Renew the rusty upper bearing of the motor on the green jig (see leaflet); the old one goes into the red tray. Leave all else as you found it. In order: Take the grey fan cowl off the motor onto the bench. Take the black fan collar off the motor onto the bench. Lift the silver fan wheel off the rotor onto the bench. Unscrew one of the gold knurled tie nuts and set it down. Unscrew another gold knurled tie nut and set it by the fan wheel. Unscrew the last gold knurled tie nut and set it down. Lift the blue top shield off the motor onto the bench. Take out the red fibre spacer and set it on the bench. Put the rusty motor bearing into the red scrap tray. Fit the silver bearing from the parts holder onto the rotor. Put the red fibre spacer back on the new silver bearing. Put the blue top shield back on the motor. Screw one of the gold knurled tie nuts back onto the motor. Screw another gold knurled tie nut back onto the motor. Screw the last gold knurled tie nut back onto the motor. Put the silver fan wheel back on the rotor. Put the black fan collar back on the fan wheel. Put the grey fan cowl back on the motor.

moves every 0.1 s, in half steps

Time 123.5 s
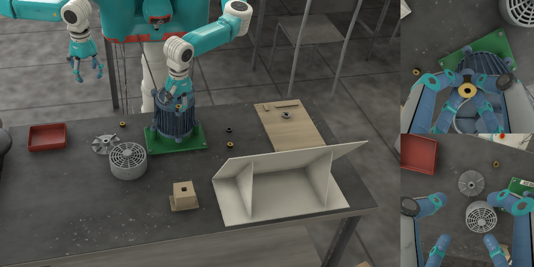C544 R417706535500600500594500466066t500460623i539500623m500540623r460500623e351661563 L492727519500600500418500443017t500516623i516500623m500485623r485500623e538676575

L499496499499388501500e500510500
L499496499500388500500
L499494499500386500500
L499494499500388500500
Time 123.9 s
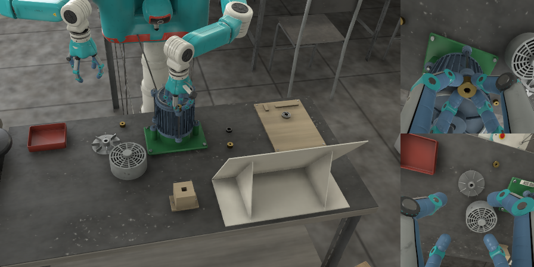C544 R417706535500600500594500466066t500460623i539500623m500540623r460500623e351661563 L492727519500600500487500401017t500516623i516500623m500485623r485500623e538677575

L500492500500388500500i489499495r513499494
L500492500500388500500i489499494m500513493r513499493
L501490499499388499500i489498494r513498493
L500490500500388497500i489498494r513498493
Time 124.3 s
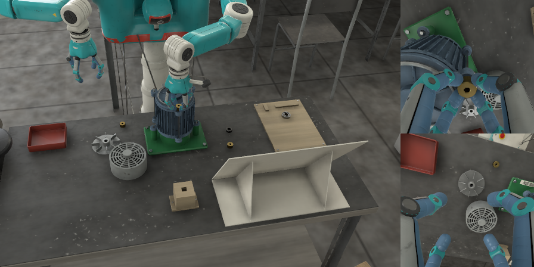C544 R417706535500600500594500466066t500460623i539500623m500540623r460500623e351661563 L492726518500600500565500424017t500516623i516500622m500485623r486500623e538677575

L500492500500388500500i488498495r512498494
L500494500500396500500i489498495r512498494
L501496501500434500500i489498495m500512494r512498494
Li488498494r512498494
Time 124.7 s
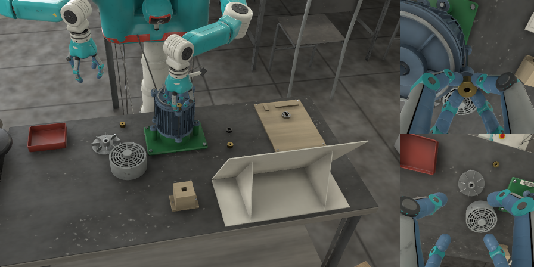C544 R417706535500600500594500466066t500460623i539500623m500540623r460500623e351661563 L492726518500600500596500474017t500516623i516500623m500486622r486500623e537677575

Li488498494r512498494
L500496503500500500500i488498494r512498494
Li488498495r512498494
Li489498495r512498494
L500494500i490498496m500511495r511498495
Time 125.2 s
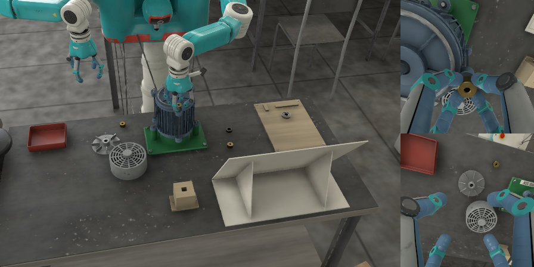C544 R417706535500600500594500466066t500460623i539500623m500540623r460500623e351661563 L492726518500600500597500474017t500516623i516500623m500486622r486500623e538678575

L500482500500506500500t500491496i491498496m500510495r510498495
L500464503500514500500t500492496i492498496m500509496r509498496e499490499
R500496503499500501500 L501448504500538500500i492498496r508498496
R500496503 L506440508500560500500t500492497i493498497m500508497r508498497
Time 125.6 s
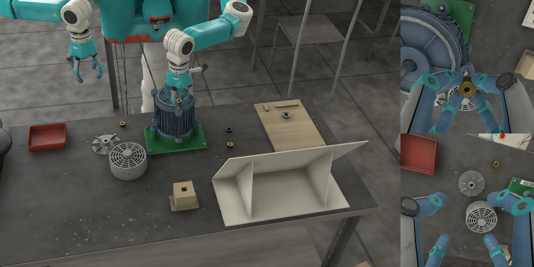C544 R417706535500600500594500466066t500460623i539500623m500540623r460500623e351662563 L492720518500600500592500461017t500516623i516500623m500485623r485500623e537675574

L521446530500562500500t500493497i493498497r508498497
L541462555499554499500i493498497m500508496r508498496e578488510
L558482575500540500500i493498497m500509495r508498496e602494519
R504498501 L564492583500530500500i493497497m500509496r508497496e612488532
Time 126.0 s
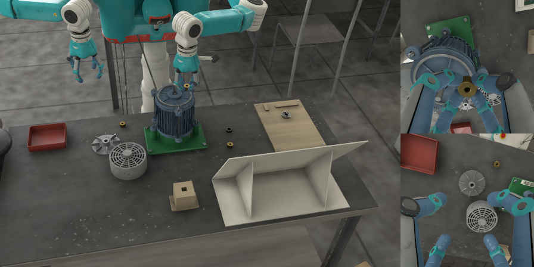C544 R417706535499600500594501466066t500460623i539500623m500540623r460500623e351661563 L500711528500600499569499428017t500516623i516500623m500485623r485500623e552671577

R523498503500496500500 L565498587500526500500i493497498m500507497r507498497e608484539
R547498504500494500500 L567498589503526500500i493497497r507497497e599490545
R574496505500492500500e555496467 L567498589503524500500i493497497m500508496r507497497
R591496505499490499500 L568500587500524500500i493497497m501509496r507497497
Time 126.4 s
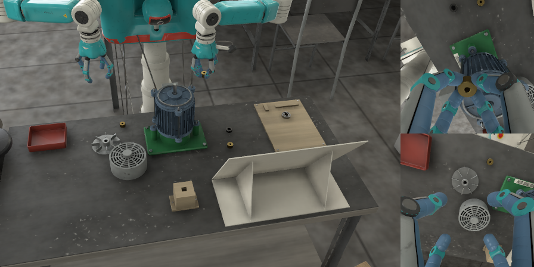C544 R427706535499600500595501470066t500460623i539500623m500540623r460500623e359662559 L514711547500600500554500416018t500516623i516500623m500485623r485500623e574669586

R598496507499490499500 L565510587500528500500i493497497r507497497
R599498508500490500500 L563524585501530499500i493497497r507497497
R598498507500488500500 L554546571503536500500i493497497m501508497r507497497
R598498507500488500500 L544568558503544500500i493497497r507497497
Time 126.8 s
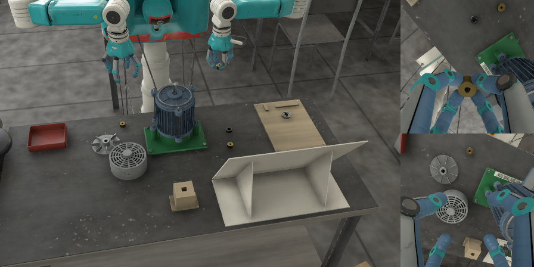C544 R448706536499600500598501478066t500460623i539500623m500540623r460500623e378662551 L527717564500600500533500406018t500516623i516500623m500485623r485500623e590672600

R599498505499490499500 L528588540500546500500i493497497m501508496r507497497
R599498505499490499500 L513598521500544500500i493497497m501509496r507497497
R598498507499488499500 L503602508500542500500i493498497m501509496r507497497
R598498507500488500500 L500604503500540500500i493498497m501508497r507497497e496566510
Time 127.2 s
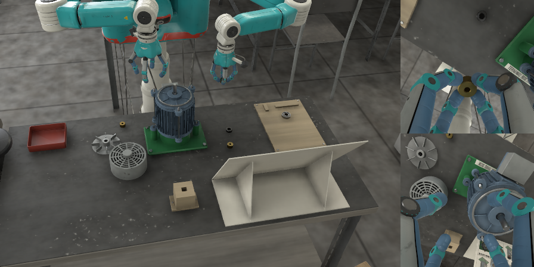C544 R469706537500600500599500486066t500460623i539500623m500540623r460500623e399662549 L531738569500600500500500400017t500516623i516500623m500485623r485500623e594683606

R595504507500490500500 L501604501500540500500i493498497r507497497e494564511
R586510507499490499500 L499604501500540500500i493498497m501508496r507497497
R555522504499490499500 L497602500499538501500i493498497m501509496r507497497
R523532503499492499500 L497598500499536501500i493498497m501509496r507497497
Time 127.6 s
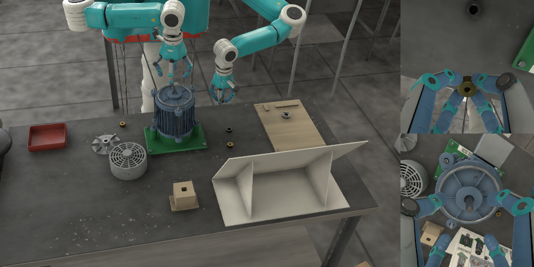C544 R487709538499600500600501494066t500460623i539500623m500540623r460500623e416663552 L531762569500600501471500404017t500516623i516500623m500485623r485500623e592696607

R506522503 L499578501499530499500i493498497m501507496r507497497
L499554501499522499500i493498497m501507496r507497497
R499498501 L500526503500512500500i493498497m501508496r507497497
Li493498497m501508496r507497497
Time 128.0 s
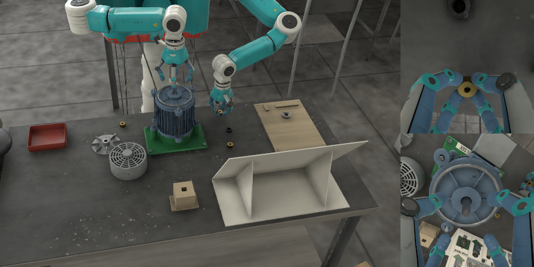C544 R488712538500600500600500495066t500460623i539500623m500540623r460500623e417665552 L531775569500600500455500411018t500516623i516500623m500485623r485500623e589702608

Li493498497m501508496r507497497
Li493498497r507497497
R500498503500498500500 L500498503i493498497m501508497r507497497
R500504503500482500500 L499506501i493498497m501508497r507497497
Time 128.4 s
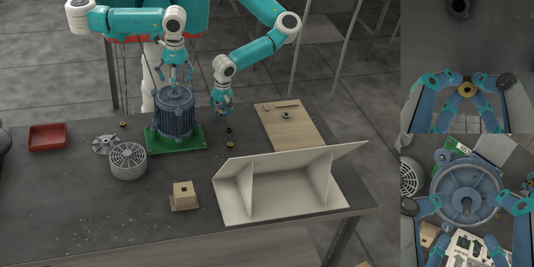C544 R488713538500600500600500496066t500460623i539500623m500540623r460500623e417665552 L531775570500600500455500411018t500516623i516500623m500485623r485500623e589702608

R500512503500462500500e500502500 L499512501i493498497m501508497r507497497
R499522501500442500500 L499514501i493498497m501509496r507497497
R499528501500432500500 L500512500i493498497m501508496r507497497
R499540504500450500500 L500508500i493498497m501508496r507497497
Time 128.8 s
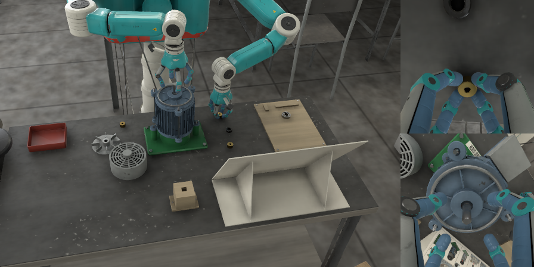C544 R487717538500600500594500534066t500460623i539500623m500540623r460500623e416668551 L531779570500600501455501411018t500516623i516500623m500485623r485500623e589704608

R500546503500476500500 Li493498497m501508496r507497497
R499542501 Li493498497m501508497r507497497
R499530501 Lt500495498i495498498m501506498r505498498
R500514503 Lt500498499i498499499m500502499r502499499
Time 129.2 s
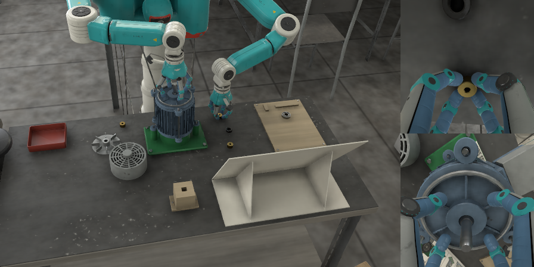C544 R487727538500600500590500544066t500460623i539500623m500540623r460500623e416673551 L531779569500600500455500411018t500516623i516500623m500485623r485500623e588704608

R500502503 Lt500501500i501500500m500499500r499500500
Lt500502500i502500500m500498500r498500500
Lt500503500i503500500m500497500r497500500
Lt500504500i504500500m500496500r496500500
Li504500500m500495500r495500500
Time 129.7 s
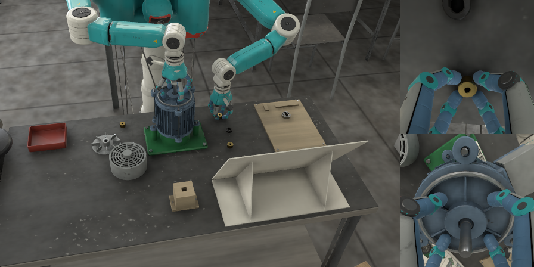C544 R487727539500600500590500544066t500460623i539500623m500540623r460500623e416673551 L531779569500600500455500411024t500520623i519500623m500482623r482500623e588704608

hold
hold
hold
L500494503m500499500
L500474503
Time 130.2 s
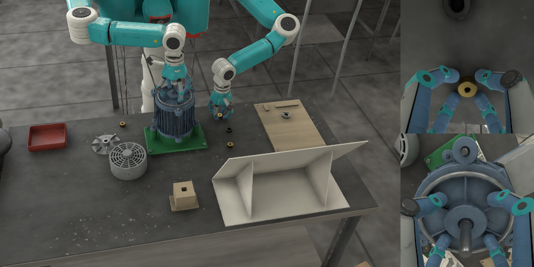C544 R487727538500600500590500543066t500460623i539500623m500540623r460500623e416673551 L531779570500600501455501411030t500522623i522500623m500478623r478500623e589704608

L500454503
L500450500
L500456503
L500472500
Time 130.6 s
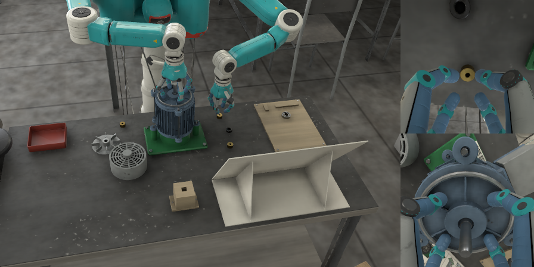C544 R487727538500600500590500543066t500460623i539500623m500540623r460500623e416673551 L531770569500600500455500411031t500522623i522500623m500478623r478500623e590699608

L500488503
hold
hold
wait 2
L499500501
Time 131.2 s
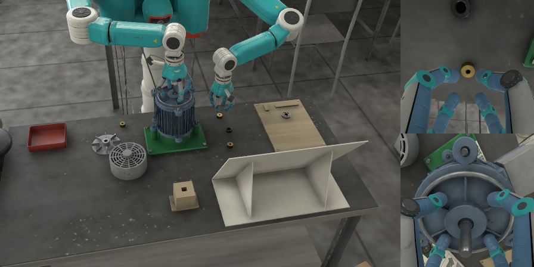C544 R487727539500600500590500543066t500460623i539500623m500540623r460500623e416673551 L531768570500600500455500411031t500522623i522500623m500478623r478500623e591698607

hold
hold
L500498500
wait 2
Lt500503501i504500501m500497501r496500501
Lt500515504i515500504m500485504r480500504
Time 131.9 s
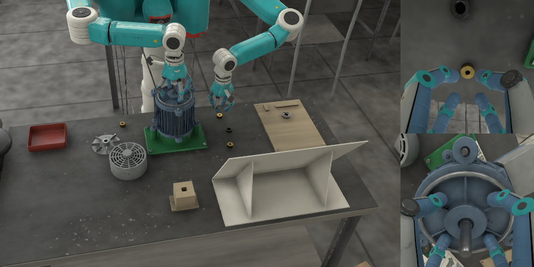C544 R487727539500600500590500543066t500460623i539500623m500540623r460500623e416673551 L531769569500600500455500411031t500522624i523500623m500478624r478500624e591699607

Lt500530504i550500500m500467504r459500502
Lt500543500i558500493m500457500r442500492
Lt500534497i551500487m500462496r450500487
Lt500523495i529500487r462500483
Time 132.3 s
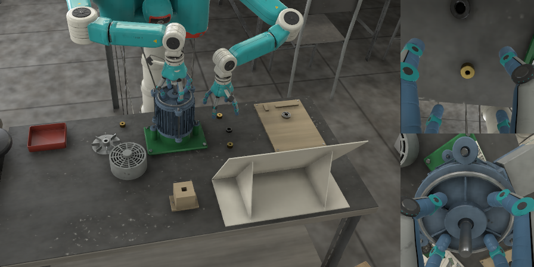C544 R487727539500600500590500543066t500460623i539500623m500540623r460500623e416673551 L531769569500600500455500411100t500557627i569500624m500444628r433500625e591699607

hold
Li511500492r488500491
Li509500493
hold
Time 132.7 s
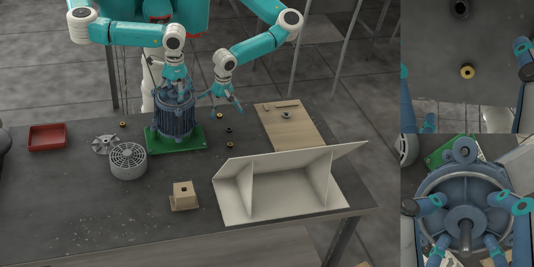C544 R487727539500600500590500543066t500460623i539500623m500540623r460500623e416673551 L531769569500600500455500411126t500572623i593500611m500428623r405500610e591699607

Rt500505500i495500500m500495500r505500500 Lt500490500m500508500r499500499
L500496503497500500500t500487500m500512500
Rt500505500i495500500m500495500r505500500 Lt500488500
Rt500505500i495500500m500495500r505500500 Lt500492499m500510499
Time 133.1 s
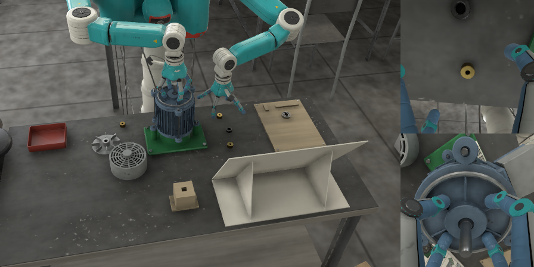C544 R487727539500600500590500543058t500465623i536500623m500536623r464500623e416673551 L531769569500600499455499411109t500561623i596500609m500438624r405500610e591699608

Rt500505500i495500500m500495500r505500500 L499498501t500494500m500510500
Rt500505500i494500500m500495500r505500500 Lt500495500m500511500
Rt500505500i494500500m500495500r505500500 Lt500495500m500511500
Rt500502500i494500500m500495500r500500499 Lt500494500m500511499
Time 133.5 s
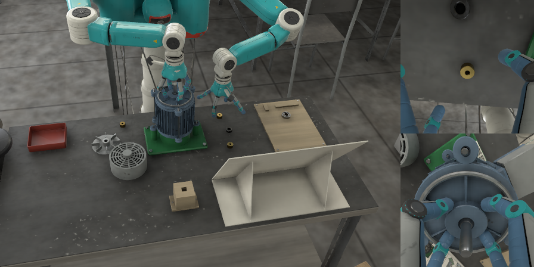C544 R487727538500600500590500543048t500470623i530500623m500531623r468500624e416673551 L531769569500600499455499411091t500554623i596500609m500450624r405500610e591699608

Rt500499500i494500500m500499500 Lt500493500m500511496
Rt500503499i497500499m500496499r505500499 Lt500492500m500512492
Rt500507498i492500497m500491497r511500498 Lt500492500m500513489
Rt500511497i488500495m500486495r516500496 Lt500493497m500512491
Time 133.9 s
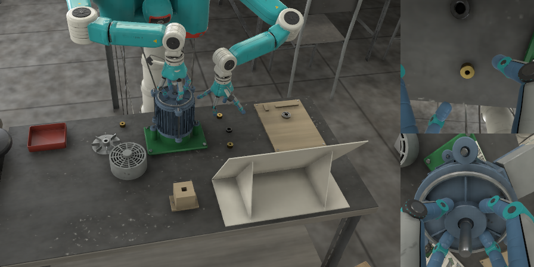C544 R487727538500600500590500543047t500470623i528500624m500530623r468500623e416673551 L531769569500600499455499411067t500545623i596500609m500465616r405500610e591699608

Rt500511497i487500495m500485495r516500496 Lt500492494m500504495
Ri487500495r515500495 Lt500490491m500504498
Lt500488491
Lt500492497m500504499
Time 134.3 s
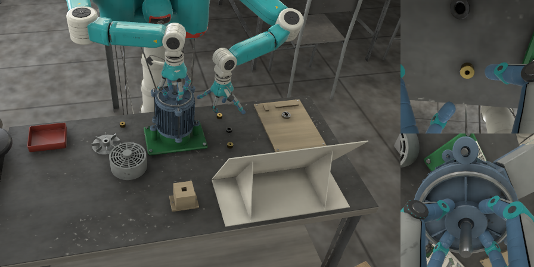C544 R487727538500600500590500543045t500471623i527500623m500529623r469500623e416673551 L531769569500600499455499411048t500533615i596500609m500471611r405500610e591699608

Lt500499502i498500502m500508497r501500500
Lt500504503i500500499m500501500r498500498
Lt500500497m500498501r498500498
Rt500511496i486500495m499485495r516500495 L501496501t500497495
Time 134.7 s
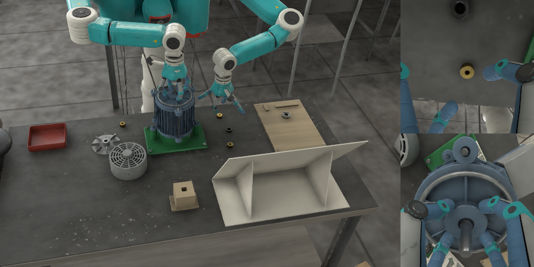C544 R487727538500600500590500543045t500471623i527500623m500529623r469500623e416673551 L531769569500600499455499411044t500532615i594500610m500475610r407500611e591699608

R500478503t500512496i484500494m499483494r518500494 L501476501500496500500t500499497m500499500
R500452503m499483494 L500448503500492500500t500498499i502500499m500505498r498500498
R500432503m499483494 L500420503500488500500t500500499i503500497m500500499r497500497
R499424501m499483494 L500402503500484500500t500498499i502500498m500503499r498500498
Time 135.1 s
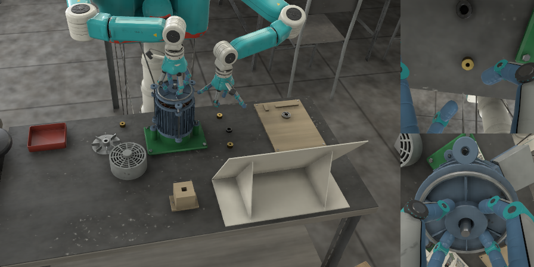C544 R487720539500600500590500544045t500471623i527500623m500529623r469500623e416669551 L531759570500600499460499409041t500529612i594500611m500475610r407500611e592694607

R499420499m499483494e500454503 L500392503500482500500t500500499i502500498m500497501r497500497e506472497
R494418497e499452504 L500390503500482500500m500500501e510440493
R466438483e469468497 L500392503500482500500t500499500m500497501r498500498
R428468462e435488489 L497392500500480500500
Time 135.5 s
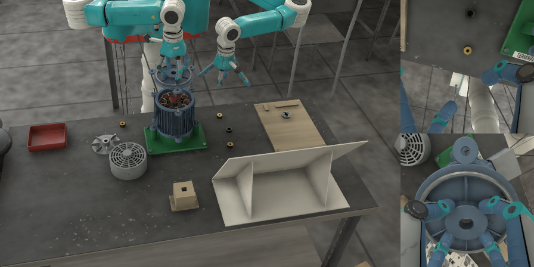C544 R485705537500600500590500544045t500471623i527500623m500529623r469500623e414661551 L531736570500600499472499404042t500529611i596500609m500474611r408500612e594682606

R404488447e421500486 L483396492501478499500r498500498
R401494444m499483494e417506490 L470400479501478499500r498500498
R402494445m499483494e419500496 L452418466500478500500r498500498
R401494447m499483494 L435438455500476500500
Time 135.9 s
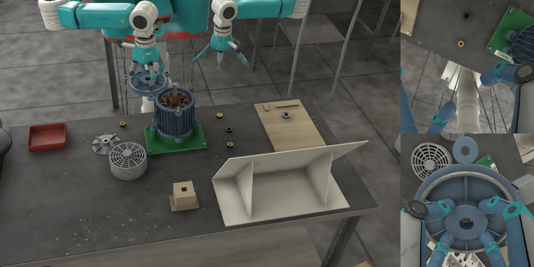C544 R464704525500600500590500544045t500471623i527500623m500529623r469500623e396661549 L525716565500600499489499401042t500528611i596500609m500472611r409500613e589671599

R402496445m499483494 L422462445500478500500
R402496445m499483494 L416480439500480500500
R402494445m499483494 L414492439500480500500
R401494447m498483494 L412496441499480501500
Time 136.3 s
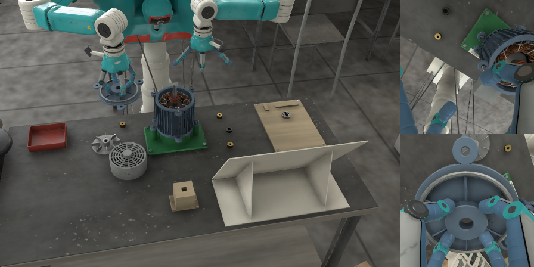C544 R443704512500600500590500544045t500471623i527500623m500529623r469500623e382662550 L508710552500600500505500400042t500528611i596500609m500472611r410500614e571669585

R401494447m498483494 L414498439499482501500
R404496447m498483494 L418498441499484501500
R406506447m498483494e468500510 L435504455500486500500
R406520449t500512495m498483493e472504509 L457512472500488500500
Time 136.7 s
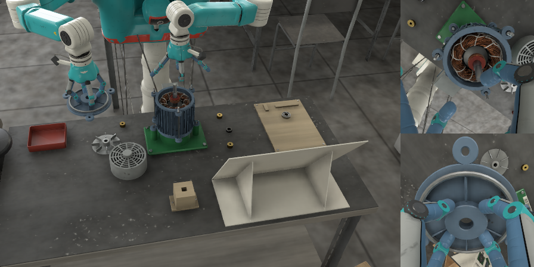C544 R422705500500600500590500544045t500471623i527500623m500529623r469500623e373662553 L491711540500600500517500402042t500528611i596500609m500472611r410500614e552668577

R419542456m498483493 L479510487499492501500
R438568466m498483494 L494502497
R460590480m498483494
R479602490m498483494
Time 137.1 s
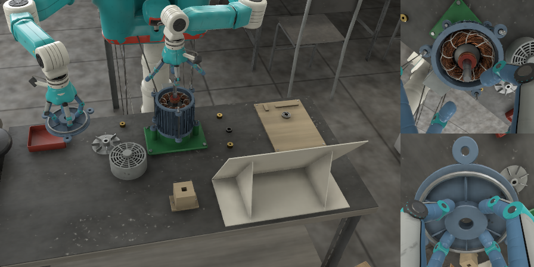C544 R408719492500600500590500544045t500471623i527500623m500529623r469500623e369669553 L488713537500600500521500402042t500528611i596500609m500472611r410500614e549669576

R493606499m498483494
R499606501m498483494
R500606503m498483494e510552504
R500608503m498483494e518550501
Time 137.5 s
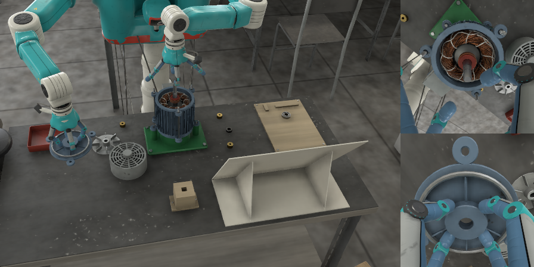C544 R407744491500600500590500544045t500471623i527500623m500529623r469500623e370682554 L488713537500600500521500402042t500528611i596500609m500472611r410500614e549669576

R500606503m498483494
R500606503m498483494
R500584500m498483494
R500560503i484499493m498483494
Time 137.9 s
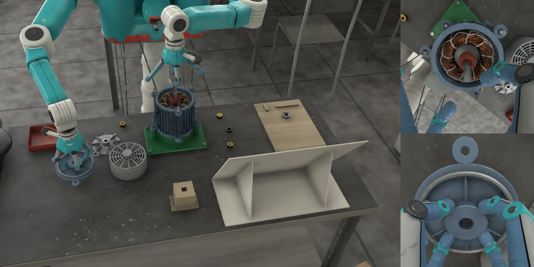C544 R407767491500600501590500543045t500471623i527500623m500529623r469500623e376693554 L488713537500600500521500402042t500528611i596500609m500472611r410500614e549669576

R500530503m498483494
Rm498483494
Rm497483494r518499494
Ri484499494m497483494r518499494
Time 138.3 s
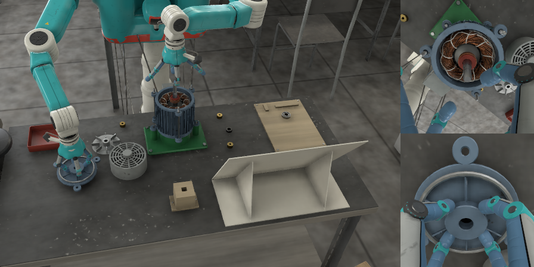C544 R407771491500600500590500543045t500471623i527500623m500529623r469500623e378696555 L488713537500600500521500402042t500528611i596500609m500472611r410500614e549669576

Ri484499494m497483494r518499494
Ri484499494m497483494r518499494
Ri484499494m497483494r518499494
R501494501i484499494m497483494r518499494
Ri484499494m497483494r518499494
Ri484499494m497483494r518499494
Ri484499494m497483494r518499494
Ri484499494m497483494r518499494
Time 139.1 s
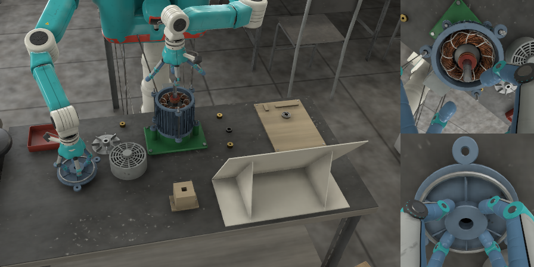C544 R407771491500600500590500543045t500471623i527500623m500529623r469500623e378696554 L488713537500600500521500402042t500528611i596500609m500472611r410500614e549669576

R499496501i484499494m497483494 L500504503
R499502501i484499494m497483494 L497522503
R500508503i484499494m497483494r519499494 L497540503500500497500
R501508501i484499494m497483494r519499494 L499554501
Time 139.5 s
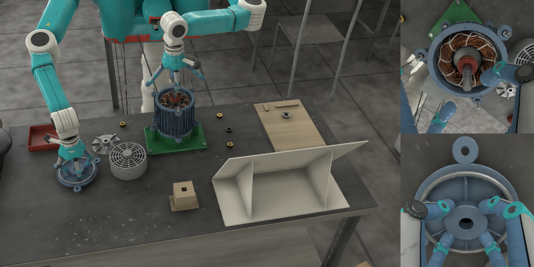C544 R407773491500600500590500543045t500471623i527500623m500529623r469500623e379697555 L488719537501600500521500402042t500528611i596500609m500472611r410500614e549671576

R501506501i484499494m497483494r519499494 L499558501500500500500
Rm497483494r519499494 L500554503
Rm497483494r519499494 L500546503
Ri484499494m497483494r518499494 L500534503
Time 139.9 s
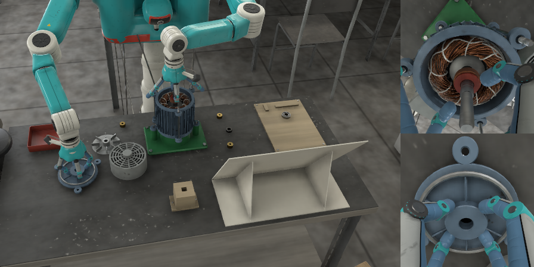C544 R407774491500600500590500543045t500471623i527500623m500529623r469500623e380698555 L488731537501600500521500402042t500528611i596500609m500472611r410500614e549678576

R499496501t500507498i490500497m498489497r511500497 L499520501
Rt500501500i498500500m500498500r502500500
Rt500499500i501500500m500501500r499500500 L500500503
Rt500498500i502500500m500502500r498500500
Rt500497500i503500500m500503500r497500500
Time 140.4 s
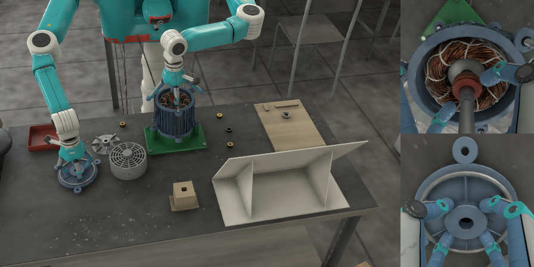C544 R407774491500600500590500543049t500469623i529500623m500531624r467500624e380698555 L488733537501600500521500402042t500528611i596500609m500472611r410500614e549679576

Rt500494500i508500500m500506500r494500500
Rt500492500i510500500m500508500r492500500
Rr495500500
hold
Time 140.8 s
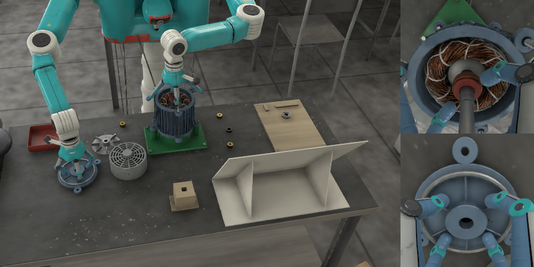C544 R407774491500600500590500543063t500462623i537500624m500538624r461500624e380698555 L488733537501600500521500402042t500528611i596500609m500472611r410500614e549679576

hold
R500492503t500499500
R500476503
R500464500
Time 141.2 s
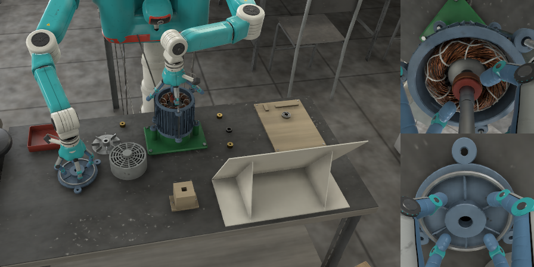C544 R407772491500600500590500543066t500461623i539500623m500539623r460500624e379697555 L488733537501600500521500402042t500528611i596500609m500472611r410500614e549679576

R500462500
R500470503
R500484503
hold
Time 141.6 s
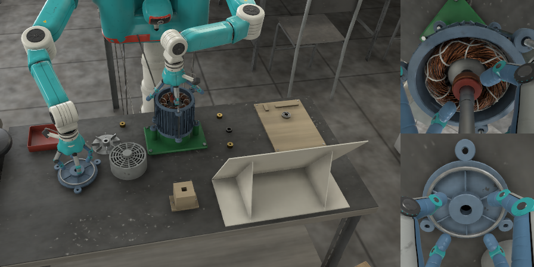C544 R407767491500600500590500543066t500460623i539500623m500539623r460500624e376694554 L488733537501600500521500402042t500528611i596500609m500472611r410500614e549679576

R499496501
hold
Lt500494500m500505500r494500495
hold
L499496501500500503500m500505500r494500495
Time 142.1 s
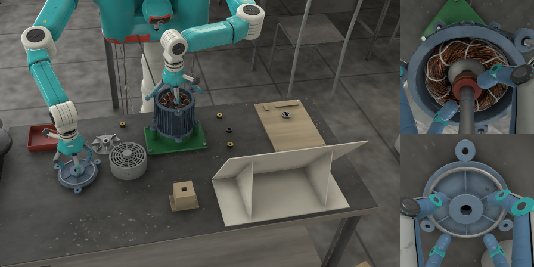C544 R407767491500600500590500543066t500460623i539500623m500539623r460500624e376694554 L488733537500600500521500402034t500523611i596500609m500476611r406500611e549679576

Lt500497500m500505500
L501498501500500500500t500497500m500505500
Lm500505500
Lt500497500m500505500
